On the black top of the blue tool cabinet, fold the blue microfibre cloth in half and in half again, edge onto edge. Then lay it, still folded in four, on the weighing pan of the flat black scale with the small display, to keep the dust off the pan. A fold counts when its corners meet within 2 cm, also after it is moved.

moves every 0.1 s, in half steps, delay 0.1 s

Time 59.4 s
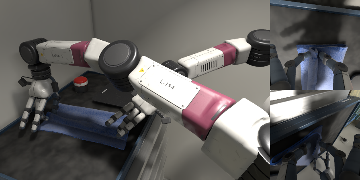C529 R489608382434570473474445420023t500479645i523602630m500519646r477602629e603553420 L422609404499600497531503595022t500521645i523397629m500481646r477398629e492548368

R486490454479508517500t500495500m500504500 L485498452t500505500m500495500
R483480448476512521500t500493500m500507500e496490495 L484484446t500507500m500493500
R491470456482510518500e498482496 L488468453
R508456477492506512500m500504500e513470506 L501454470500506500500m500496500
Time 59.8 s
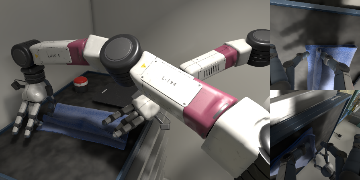C529 R487606375426560470476434429032t500475645i523602629m500524646r477602629e603553419 L419608396499600498531503595032t500525645i523397629m500476646r477398629e493544367

R530452505503502503500e528460517 L517450484500514500500
R558462532510496492500e550460532 L538466493498526501500
R579476550511490485500e565470543 L554488495496534502500
R589480559512488482500e573482548 L561498497496536502500
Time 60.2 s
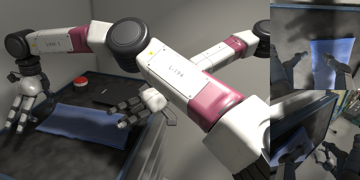C529 R492597375424558471476433429040t500471645i523602629m500528646r477602629e608545422 L423600392499600498541502591040t500529645i523397629m500472646r477398629e499535369

R591482558513488480500e574486543 L563498496498536501500
R590482556513488480500e571484536 L561498497498538501500
R590482556513488480500e568484530 L561498495498538501500
R592484557513490478500e566482525 L561500495497538499500
